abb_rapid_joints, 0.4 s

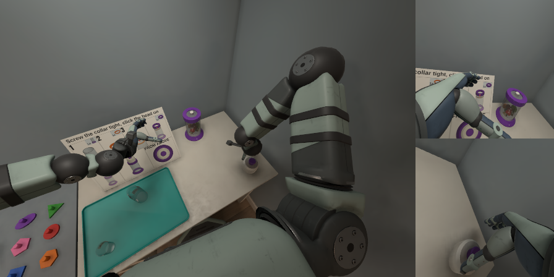R joints 126 25 16 134 58 29 57, 386 -333 131, 0 1 -100, 58 -82 -1, 81, tips 13 -13 102, 18 88 105, 4 92 105, -10 92 101. L joints 119 46 49 129 9 42 10, 518 56 304, 31 -81 -49, -93 -36 1, 81, tips 13 27 93, 18 -105 94, 3 -106 95, -11 -106 92. Torso joints 778. Base. Head -20 54. Camera 123 -25 722, 55 -20 -81, -34 -94 0
T_ROB_R: MoveAbsJ [126.5,24.6,16.2,133.9,57.6,28.9,57.2], vmax, fine, tool0;
T_ROB_R: g_MoveTo 80.6;
T_ROB_R: Set_thumb [12.6,-12.7,102.5];
T_ROB_R: Set_index [17.6,87.6,104.7];
T_ROB_R: Set_middle [3.5,91.7,104.6];
T_ROB_R: Set_ring [-10.4,91.8,101.2];
T_ROB_L: MoveAbsJ [119.2,46.1,49.0,129.3,9.0,41.6,10.2], vmax, fine, tool0;
T_ROB_L: g_MoveTo 80.6;
T_ROB_L: Set_thumb [12.9,26.6,93.5];
T_ROB_L: Set_index [17.6,-105.4,93.8];
T_ROB_L: Set_middle [3.3,-105.6,95.0];
T_ROB_L: Set_ring [-10.6,-105.9,92.1];
Set_torso [778.2];
Set_base [0.0,0.0,0.0];
Set_head [-20.0,54.0];

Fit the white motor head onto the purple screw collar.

T_ROB_R: MoveAbsJ [122.3,26.9,11.4,136.6,58.0,34.9,64.1], vmax, fine, tool0;
T_ROB_R: Set_thumb [12.6,-12.1,102.3];
T_ROB_R: Set_index [17.9,91.1,103.2];
T_ROB_R: Set_middle [3.5,91.6,104.7];
T_ROB_R: Set_ring [-10.5,92.4,101.5];
T_ROB_L: MoveAbsJ [119.3,46.1,49.0,129.3,9.0,41.5,10.2], vmax, fine, tool0;
T_ROB_L: Set_thumb [12.8,26.6,93.5];
T_ROB_L: Set_index [17.7,-105.3,93.1];
T_ROB_L: Set_middle [3.2,-106.3,94.7];
T_ROB_L: Set_ring [-10.5,-106.5,92.0];
Set_base [-0.1,0.0,0.0];
